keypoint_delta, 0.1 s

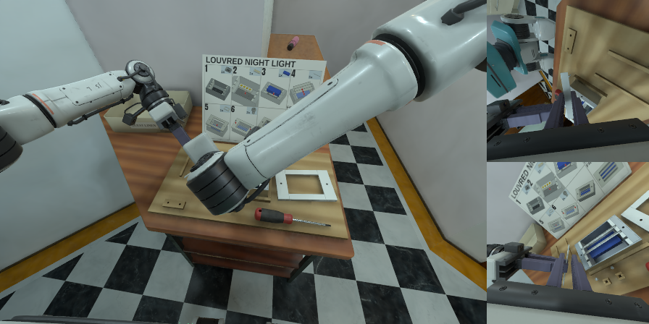R -77 354 327, -18 64 74, 55 70 -47, 18. L -114 383 341, 55 70 -46, -18 64 75, 17. Base. Head 4 48. Camera 1299, 0 74 67, 100 0 0

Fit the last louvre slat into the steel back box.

R497511512500500500500500500 L500500500501497496499504505 B500500500
